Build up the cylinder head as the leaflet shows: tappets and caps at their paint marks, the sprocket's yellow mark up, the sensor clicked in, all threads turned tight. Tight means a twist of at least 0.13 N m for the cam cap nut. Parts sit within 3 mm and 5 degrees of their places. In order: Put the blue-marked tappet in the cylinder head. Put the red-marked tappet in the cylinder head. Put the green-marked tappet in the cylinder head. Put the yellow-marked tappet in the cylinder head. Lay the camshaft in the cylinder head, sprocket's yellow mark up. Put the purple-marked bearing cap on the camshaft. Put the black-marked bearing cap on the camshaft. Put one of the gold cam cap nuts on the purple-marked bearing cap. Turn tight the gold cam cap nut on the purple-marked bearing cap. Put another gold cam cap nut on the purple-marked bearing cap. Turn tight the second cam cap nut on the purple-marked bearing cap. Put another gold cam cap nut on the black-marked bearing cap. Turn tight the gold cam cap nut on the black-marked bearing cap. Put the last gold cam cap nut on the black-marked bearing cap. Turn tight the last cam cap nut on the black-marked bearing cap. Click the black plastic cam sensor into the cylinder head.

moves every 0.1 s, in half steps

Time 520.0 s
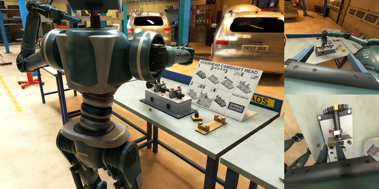C520 R522602575500600499577501564025e550545505 L420506537594531515516500401110e344560531

R500500500500388500500
R500500500500388500500
R500500500500388500500
R500500500498390501500
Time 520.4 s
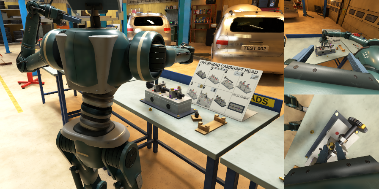C520 R522602575500600500493500600025e550544505 L420506537594531515516500401110e344560531

R500500500498390501500
R500500500501388502500
R500500500501388502500
R500500500500394500500
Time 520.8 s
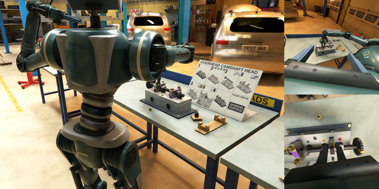C520 R522602575499600499422500563025e550544505 L420506537594531515516500401110e344560531

R500500500500404500500
R500500500500430500500
R500500500500466500500
hold
